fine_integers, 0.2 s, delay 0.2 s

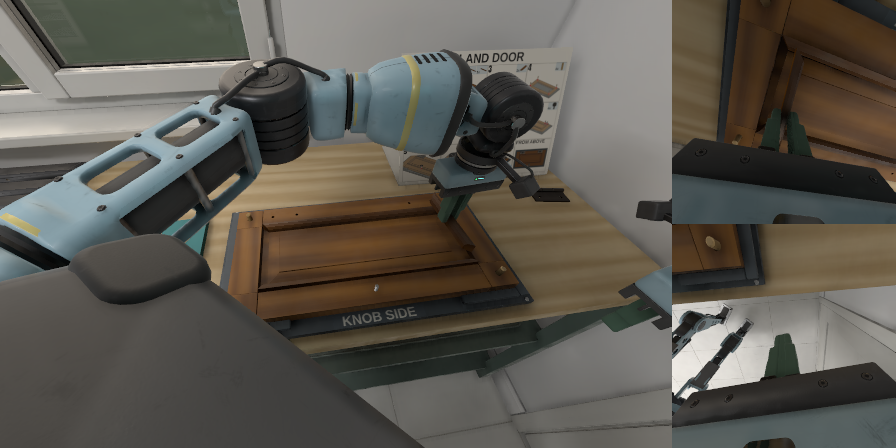R 522 -204 90, 0 1 -100, 78 -63 -1, 0. L 603 55 79, -1 1 -100, -74 67 1, 11. Base. Head 34 49. Camera 195 44 440, 54 37 -75, 57 -82 0
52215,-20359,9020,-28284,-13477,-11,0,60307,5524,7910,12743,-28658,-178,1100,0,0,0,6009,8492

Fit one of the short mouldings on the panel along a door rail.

52202,-20325,9042,-28281,-13477,-20,0,61582,2867,6929,11477,-29238,-52,0,-5,9,2,6007,8492
